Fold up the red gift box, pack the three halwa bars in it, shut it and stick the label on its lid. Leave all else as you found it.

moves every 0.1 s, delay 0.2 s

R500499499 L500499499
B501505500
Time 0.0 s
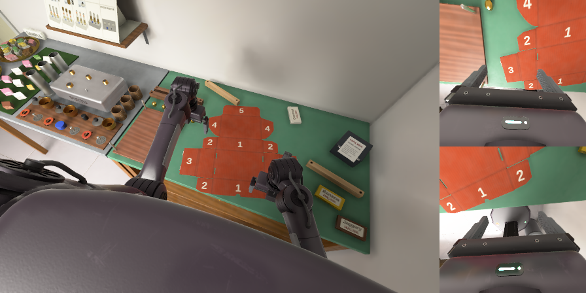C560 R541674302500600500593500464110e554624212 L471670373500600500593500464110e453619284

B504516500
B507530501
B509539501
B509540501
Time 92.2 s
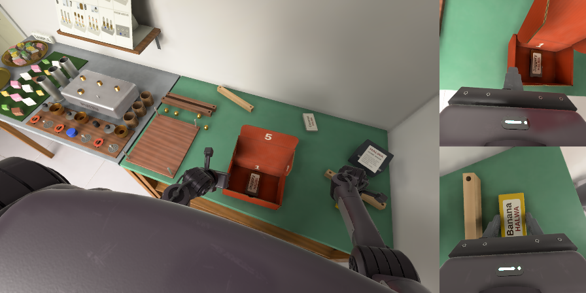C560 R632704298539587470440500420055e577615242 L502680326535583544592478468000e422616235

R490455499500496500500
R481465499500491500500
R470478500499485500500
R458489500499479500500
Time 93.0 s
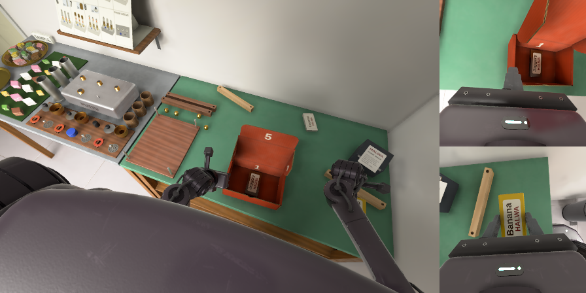C560 R610682299548587488475500403055e587615219 L502680326535583544592478468000e423616236

R443501501500472500500
R443501502500472500500
R441500501500472500500
R440499501500472500500
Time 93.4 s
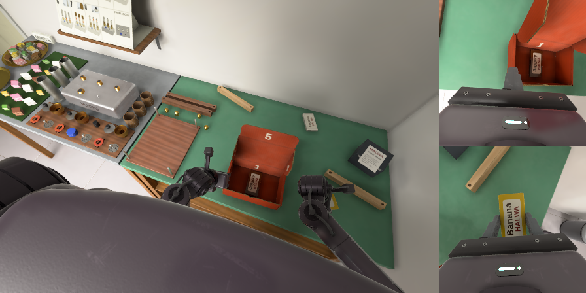C560 R585682299549587509518500402055e592613218 L502680326535583544592478468000e423616236

R441500502500472500500
R443500507500472500500
R447499513500473501500
R457498523500474501500e489505510
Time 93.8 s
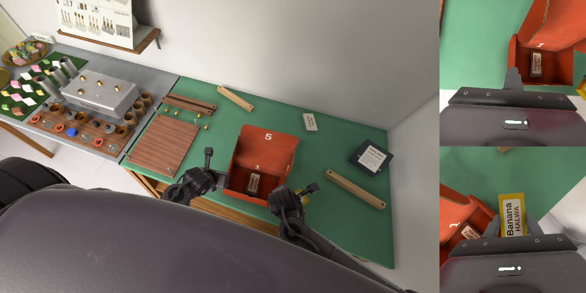C560 R559683301541586529557500418055e594611226 L502680326535583544592478468000e423616236

R466498531500475500500
R473497540500475500500
R478497543500476501500
R484497534500481501500
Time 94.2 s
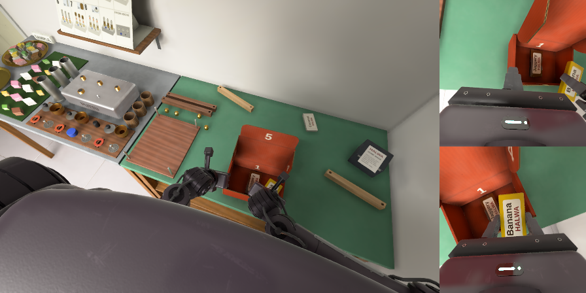C560 R542682312527586542585500447055e589614230 L502680326535583544592478468000e423616236

R490497522500487500500
R495498511
hold
R500499499501500501500
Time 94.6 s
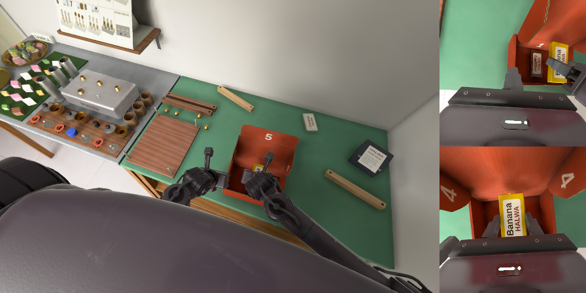C560 R535681326515587547595500470055e583616231 L502680326535583544592478468000e423616235

hold
hold
hold
hold
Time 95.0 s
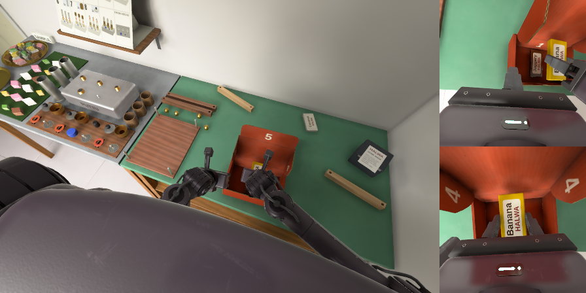C560 R535682326514587548595501470055e583616231 L502680326535583544592478468000e423616236

hold
R501499500
hold
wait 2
R500508499
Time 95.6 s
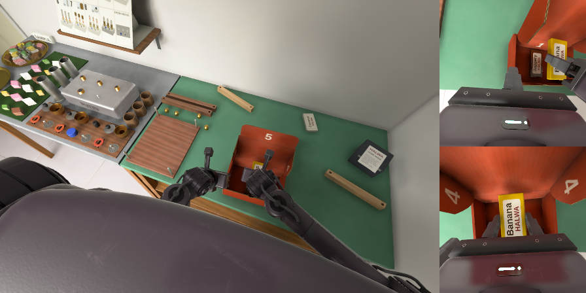C560 R536682326515587548595501470055e583616231 L502680326535583544592478468000e423616236

R500518500
R500529501
R500537502
R501534501
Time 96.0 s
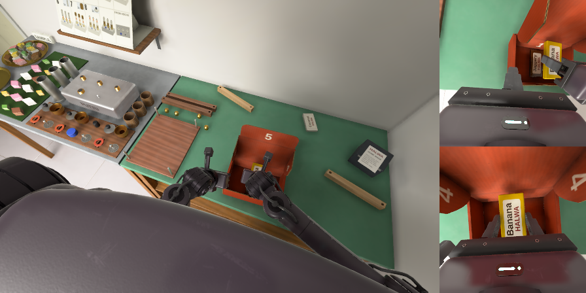C560 R536689327515587548595501470055e581617232 L502680326535583544592478468000e423616236

R501525501
R500517500
R500513499500500499517
R500507499
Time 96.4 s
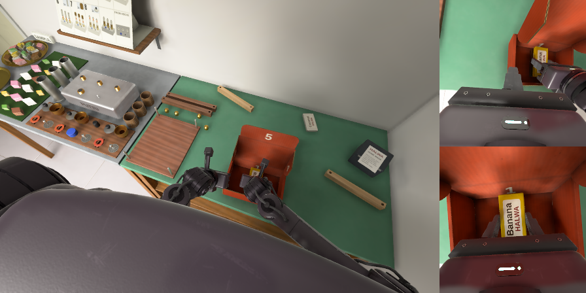C560 R536702328515587548595501470055e577618234 L502680326535583544592478468000e423616235

R500502499500500500500
hold
hold
hold
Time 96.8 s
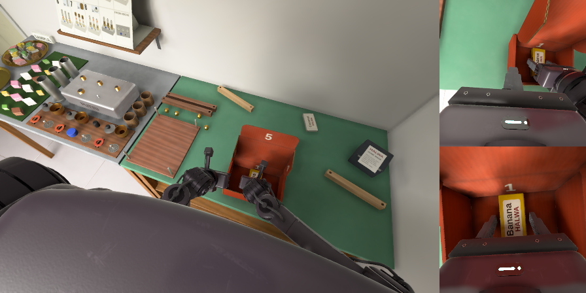C560 R536704328515586548595500470072e575618235 L502680326535583544592478468000e423616236

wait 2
R500491498e507498500 L491498498501500503540
R500481497 L480498497502501506540
R500468497 L468497496503502510540
R500460495500500500488 L460497496504502512540
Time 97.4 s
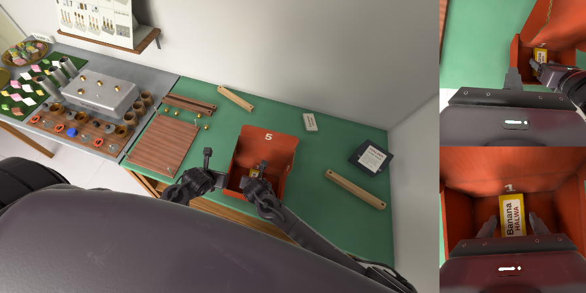C560 R536700327515586548595500470072e578618234 L498680325532583545593483467000e420615235

R505463491499501501500 L465496496504501511540
R513472486498503501500 L476497497503501508531
R528483477498506501500 L488499498
R540492468497508502500 L497499499501500501500
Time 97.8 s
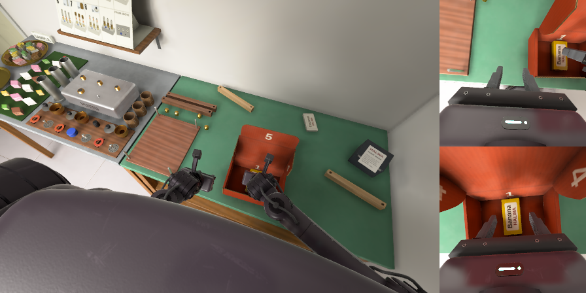C560 R539685324515587546595501468062e584616228 L484678324520585549593499464058e411610236

R546496463496509503500
R548497462495510503500e508493454
R547498462495510503500
R546497462496510503500
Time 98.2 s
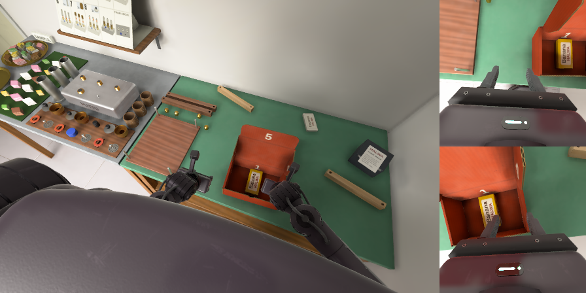C560 R557682309517591539590502455060e589614210 L483678324519585550593500464060e409609236

R546497462496510503500
R547497463495511503500
R548497464495511503500
R548496464495510502500e473500476
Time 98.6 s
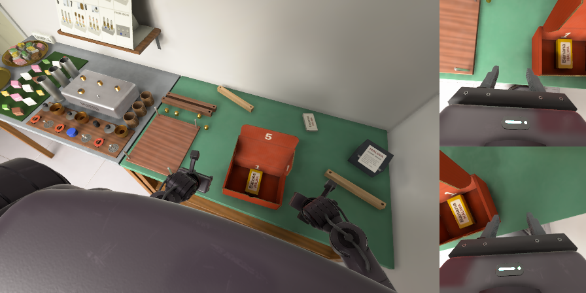C559 R578681293517594530582503442060e584611190 L483678324519585550593500464060e410610236

R548496463495510502500e473502484
R547496463495510502500e471506493
R545497463495510503500e474509502
R542497466496510503500e481510509
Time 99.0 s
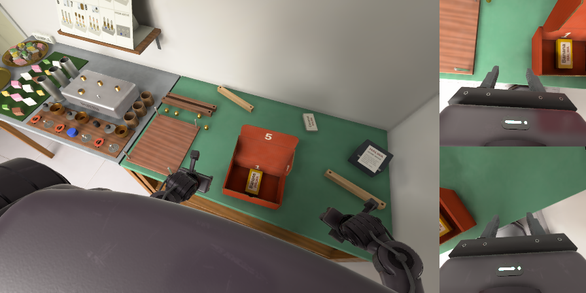C559 R598680277517596521572502431060e571612182 L483679325519585550593500464060e410610236

R532497474497507502500e489508510
R521498483497505501500
R511498492
hold
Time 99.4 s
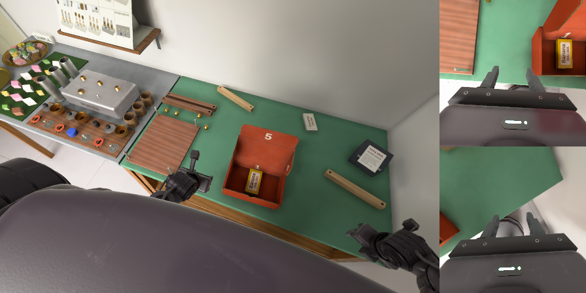C559 R613679265515598514564501423060e565615186 L483678325519585550593500464060e410610236

hold
R499499500
hold
hold
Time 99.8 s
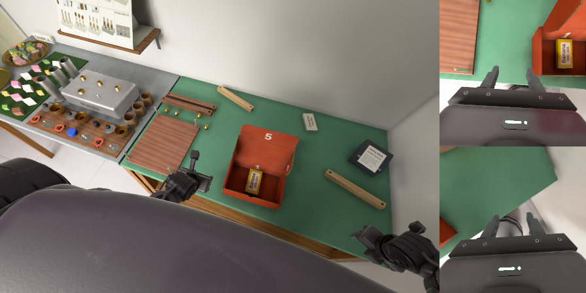C559 R614679264516598513563500423060e566616186 L483678325519585550593500464060e410610236

hold
L499499499
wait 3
L499500499 B501500504
B503499515
B506498531
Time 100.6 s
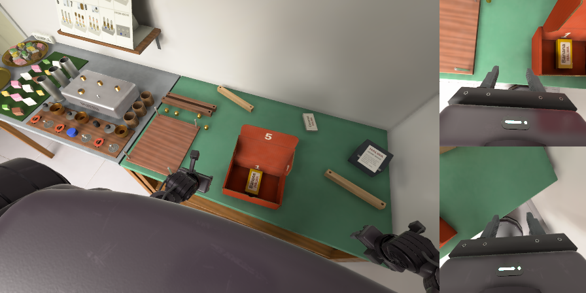C559 R614679264516598513563500423060e566616186 L483678325519585550593500464060e409610236

B509498546
B512498558
B513498565
B513497568
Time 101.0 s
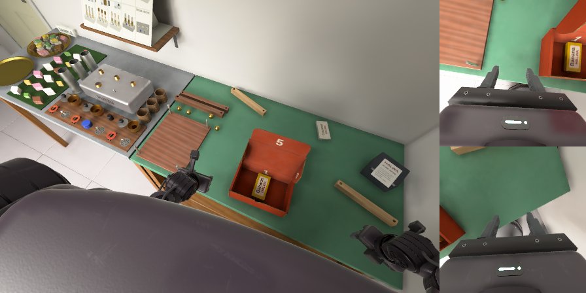C559 R614679265516598514563500423060e565616187 L483678325519585550593500464060e409610237

B513497567
B512497562
B510498553
B508499541
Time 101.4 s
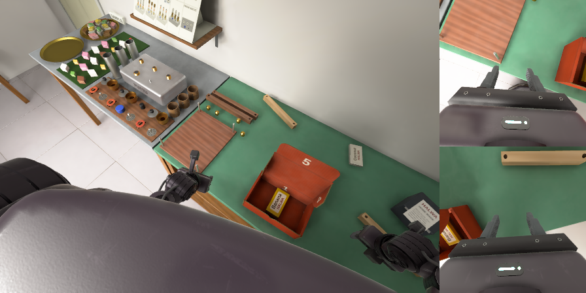C560 R614679264516598513563500423060e565616186 L482678324519585550593500464060e409609236

B505499525
B502499510
hold
hold
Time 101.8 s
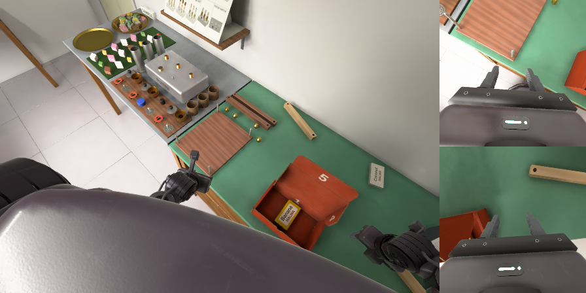C560 R614679264516598513563500423060e565615185 L482678324519585550593500464060e409609235

hold
L499500500
hold
hold
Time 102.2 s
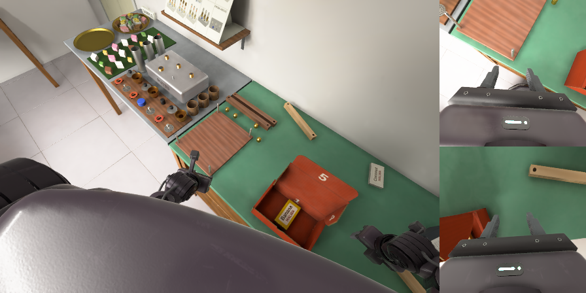C559 R614679264516598513563500423060e566616186 L483678325519585550593500464060e409609237

hold
R500499500500500500512 L499498499
R505497506501499499500 L498490502503497500500
R511494514502497498500 L497479507506494499500
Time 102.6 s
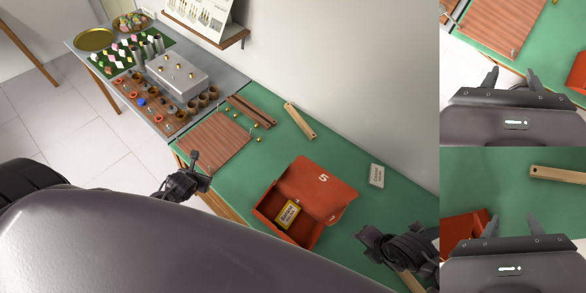C559 R614679264516598513563500423060e566616186 L482678324519585550593500464060e409609236

R521491525504495497500 L497465513510491498500
R529488535506494496500 L496453516513488498500
R534486541507493495500 L494447518515486498500
R536485543507493495500 L493446518515485498500
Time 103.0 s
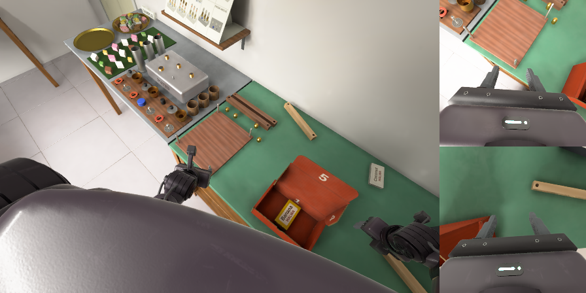C559 R623675275519596520568502427072e573616192 L481664330514576563597502477060e409610237

R536484543507493494500 L493446517515485498500
R536483544507492494500 L493449516515485498500
R536484544507492494500 L493460512511488499500e536512493
R535484544507492494500 L495473508507492499500e532507489
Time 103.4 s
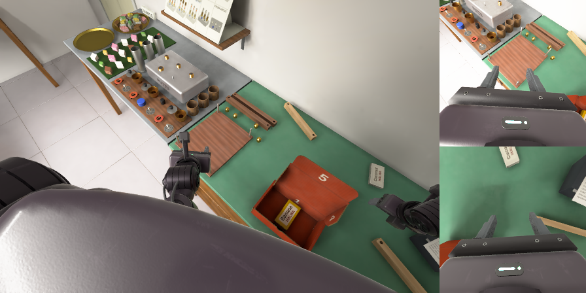C560 R639669294523592532576503436072e586615203 L478641337500560580600501499060e420615237

R535483544507492494500 L496485504504496500500e519503492
R535483544508493495500 L497495501502499500500e507501497
R534483544508493495500 L498500500e501501500
R533483544507492494500 Le501501501
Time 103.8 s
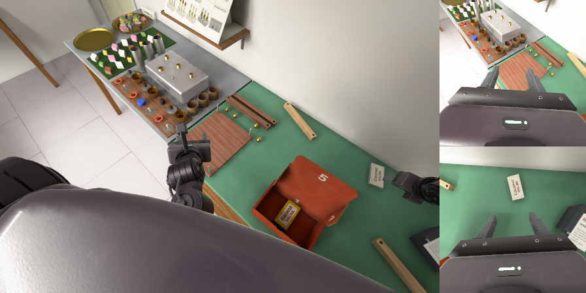C560 R655663314526586544584503445072e596610217 L477633339494555584600500506060e428617233

R533483542507492494500
R530485538506493495500
R523489528505495496500
R514492518504497497500
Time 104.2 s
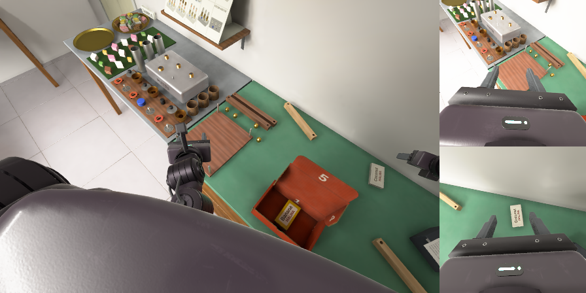C560 R670656332527579555589501455072e604601232 L477633339495555584600500506060e428617233

R504496508
hold
hold
hold
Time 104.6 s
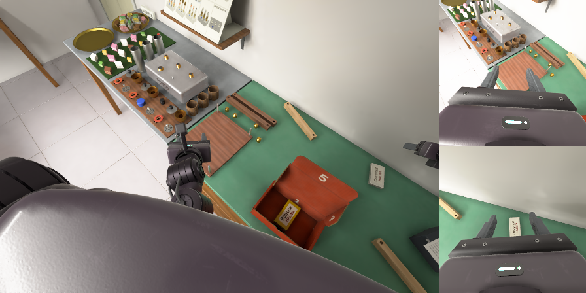C560 R674654337527577558591500458072e605598237 L477633339495554584600500506060e427617233

hold
hold
hold
R497498499
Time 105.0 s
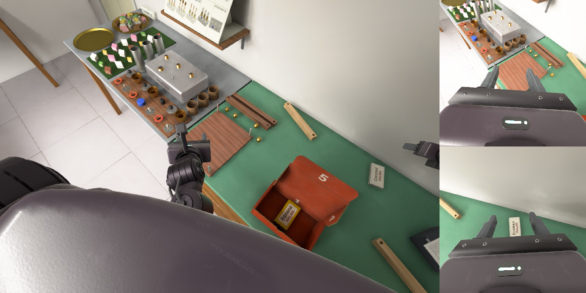C560 R674654338527577558591500458072e605598237 L477633339495554584600500506060e428617233

hold
hold
hold
hold
R498502500 L498503499
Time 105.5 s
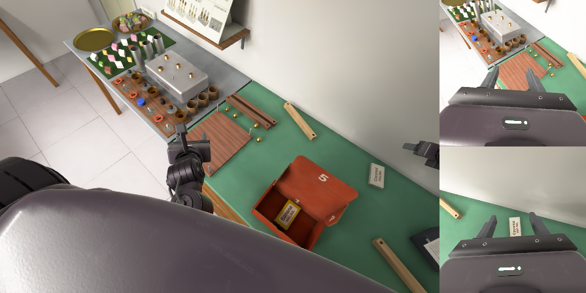C560 R674654337527577558591500458072e605598237 L477633339495554584600500506060e428617233

R498507499e501506502 L498508499e502509502
R498512499e501514502 L498514499e504518502
R498518499e500520502 L499519500e504523502
R499522500e500520503 L499523500e502522502
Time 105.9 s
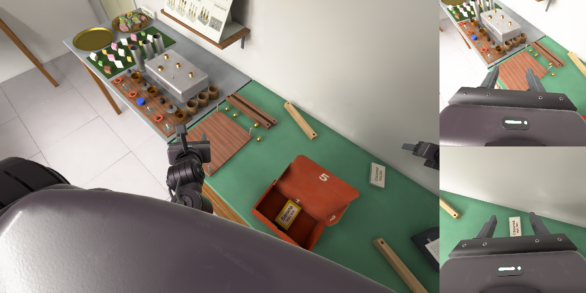C560 R673655338527577558591500458072e606598237 L477634339495555584600500506060e427617233

R499526499e499520504 L499527499e499521501
R499523499e499520503 L498524499e500521501
R498520499e500520502 L498521499e502522502
R498518499e501520502 L498520499e503522502
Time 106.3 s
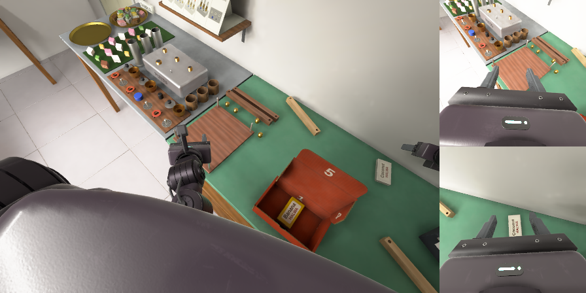C560 R674656338527577558591500458072e605598238 L477635339495554584600500506060e427617233

R498519499e500520502 L499520499e503522502
R498520499e500519503 L499520499e502522502
R498520499e500519503 L499520500e502522502
R499519499e500519503 L498520500e502521501
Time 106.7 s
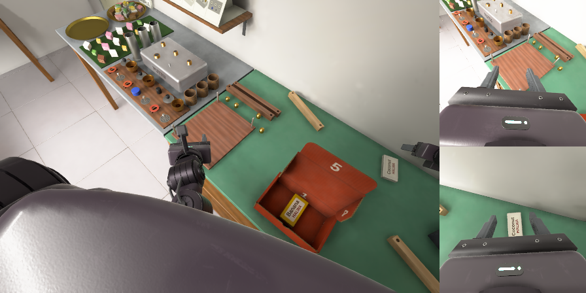C560 R673656338527577558591500458072e605598238 L477635339495554584600500506060e427617233

R499518499e500519503 L498520499e502521501
R498517500e500519502 L498519499e502522501
R498518500e501519502 L499519499e503522502
R499519499e500519502 L499521499e502522502
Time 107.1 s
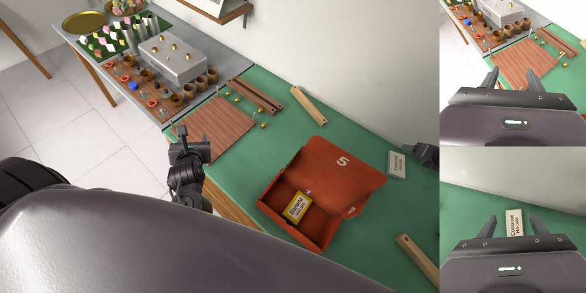C560 R673656338527577558591500458072e605598238 L477635339495554584600500506060e427617233

R499519499e500520502 L499520500e502522501
R498518499e500520502 L498519500e503522501
R498515499e501520501 L498516499e504522501
R499510499e501516501 L499511499e505519502
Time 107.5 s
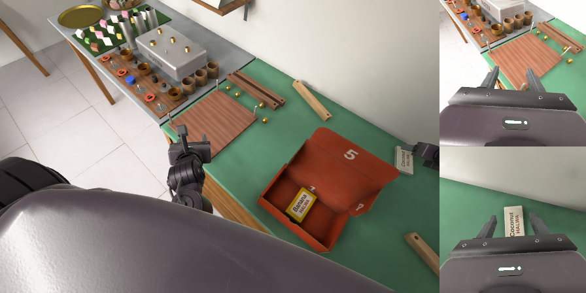C560 R673656338527577558591500458072e605598238 L477635339495554584600500506060e427617233

R499504499e501508502 L499505499e504511502
Le503503501
hold
hold
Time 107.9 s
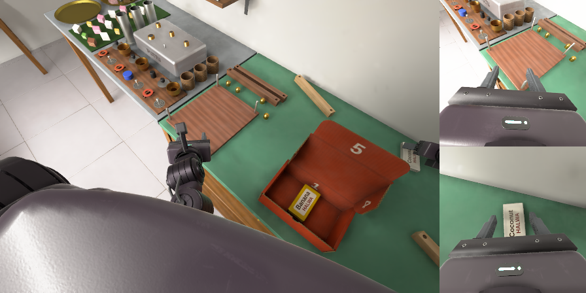C560 R673654338527577558591500458072e605598237 L477633339495554584600500506060e428617233

hold
R499508499500500500497
R499516499
R498519499
R499517499
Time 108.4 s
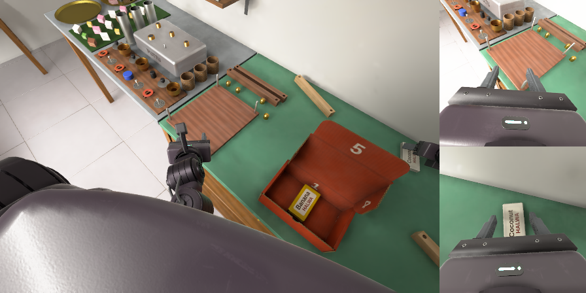C560 R674657337527577558591500458072e605598238 L477633339495554584600500506060e428617233

R499509499
R499501499500500499497
hold
R498499499500500500497
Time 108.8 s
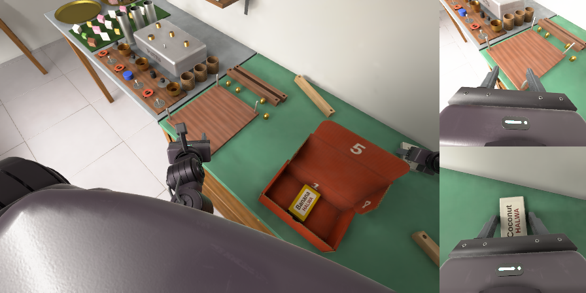C560 R674663337527577558591500458066e604598239 L477633339495554584600500506060e428617233

hold
R499499499500500500497
hold
R499498499500500500497
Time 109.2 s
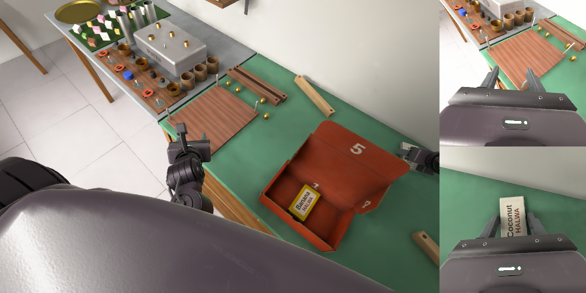C560 R674663337527577558591500458060e605598239 L477633339495554584600500506060e428617233

hold
R498499499500500500497
R498499499
R498499499500500500497
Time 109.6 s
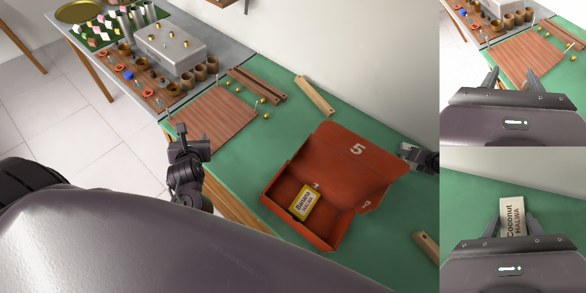C560 R674663337527577558591500458055e605598239 L477633339495554584600500506060e428617233

hold
R499498499
R499492500
R499487500
R499488499
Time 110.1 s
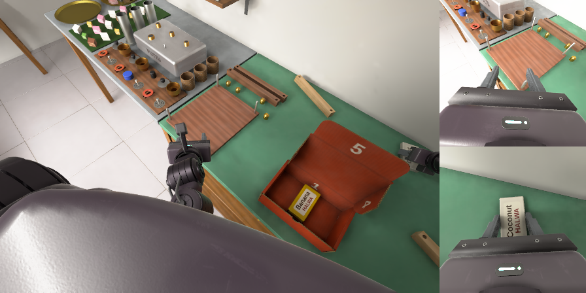C560 R673662337527577558591500458055e605598239 L477633339495554584600500506060e428617233

hold
hold
hold
hold
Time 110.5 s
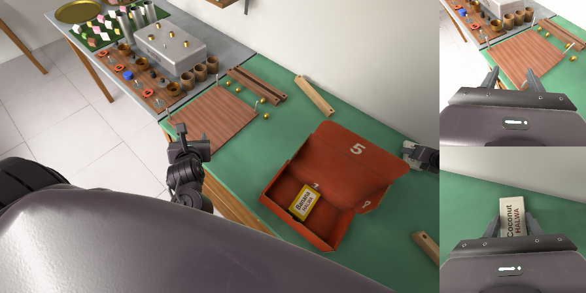C560 R674660337527577558591500458055e605598238 L477633339495554584600500506060e428617233

hold
R498497500
hold
hold
R499498499
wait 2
R499495499e500496502 L499497500e502498502
R498489499e500490502 L499491500e502492502
R498483499e499484502 L499485499e502485502
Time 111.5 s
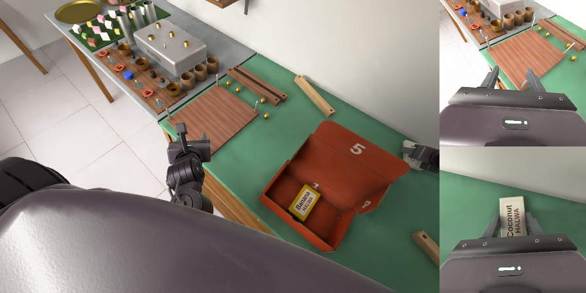C560 R674659337527577558591500458055e605598238 L477633339495554584600500506060e428617233

R498478499e500480502 L498479499e503482501
R498474499e501479501 L498475499e505482501
R499474499e501479501 L499476499e505482502
R499477499e500479502 L499479499e503482502
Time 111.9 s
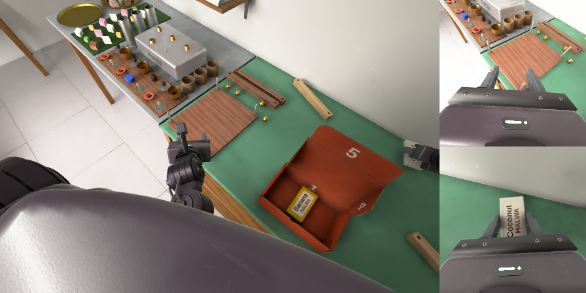C560 R673658337527577558591500458055e605597238 L477632339495554584600500506060e428616233

R499480499e500480502 L499482499e502481502
R498480499e500480502 L498481499e502481501
R498479499e500480502 L498480500e502481501
R498479499e500479502 L498481500e502481502
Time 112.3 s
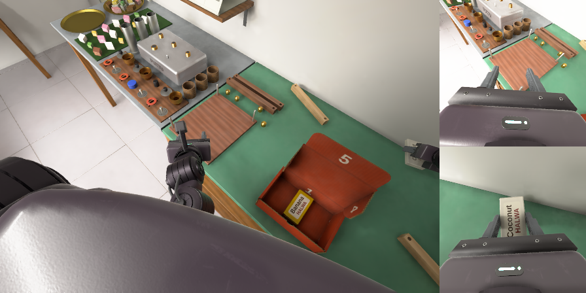C560 R674657337527577558591500458055e605597238 L477632339495555584600500506060e429616233

R499479499e500479502 L499481499e502481502
R499479499e500479502 L499480499e502481502
R498478500e500479502 L499480499e502481502
R498479500e500479502 L498481499e502481502
